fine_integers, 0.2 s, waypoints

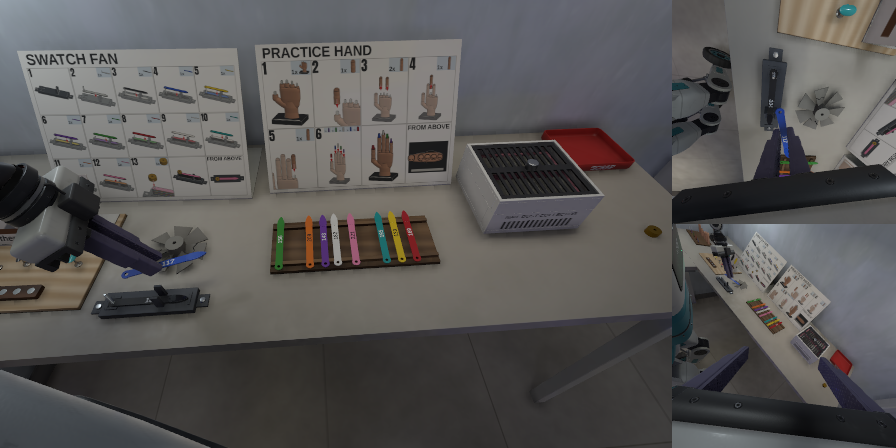R 300 -362 423, 54 56 -63, 83 -47 29, 128. L 342 391 89, 25 -32 -92, 79 61 0, 12. Base. Head 17 49. Camera 145 23 517, 63 19 -75, 29 -96 0
29995,-36203,42255,-22280,-15108,-12451,12800,34217,39118,8899,12231,24713,-2543,1242,0,0,0,2994,8488

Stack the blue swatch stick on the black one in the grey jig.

30004,-36211,42253,-22290,-15109,-12445,12800,31343,41282,7803,14768,23546,-2987,947,-22,-3,2,2987,8485
